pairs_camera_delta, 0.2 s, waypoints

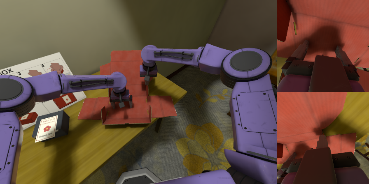R 55 -61 685, -1 57 82, 100 -2 2, 0. L -97 84 667, 0 66 75, 100 -3 2, 94. Base. Camera 568, 0 -67 -75

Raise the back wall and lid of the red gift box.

R: position x=+0 y=+24 z=-20 rotation rx=-0.9 ry=+0.0 rz=-0.2 | L: position x=+0 y=+9 z=+10 rotation rx=-0.1 ry=+0.2 rz=-0.1
